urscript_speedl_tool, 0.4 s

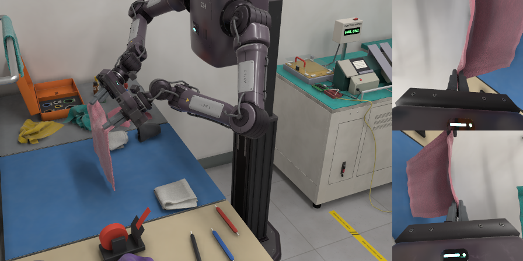R -365 688 1383, -56 42 -72, -43 -88 -19, 4. L -287 687 1207, -80 47 -37, 43 88 19, 3. Base. Camera 1744, 0 50 86, 100 1 0

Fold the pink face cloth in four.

speedl(in_tool([0.000, 0.000, 0.000, 0.00, 0.00, 0.00]), a=5) # right
rq_move(255) # right
speedl(in_tool([0.000, 0.000, 0.000, 0.00, 0.00, 0.00]), a=5) # left
rq_move(255) # left
set_base([0.000, 0.000, 0.000])
